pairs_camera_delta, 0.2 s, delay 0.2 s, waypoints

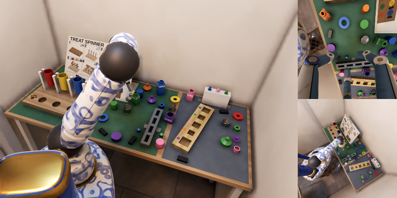R -128 -16 995, -5 75 66, 83 -34 45, 54, tips 0 -35 147, 31 17 147, -30 17 146. Base. Camera 838, 5 -75 -66

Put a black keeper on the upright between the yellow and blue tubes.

position x=+94 y=+56 z=-34 rotation rx=-1.4 ry=+14.1 rz=+11.5 grip=-1 thumb thumb_x=+0 thumb_y=+0 thumb_z=+0 index index_x=+0 index_y=+0 index_z=+0 middle middle_x=+0 middle_y=+0 middle_z=+0 | base forward=+0 left=+0 turn_left=+0.0
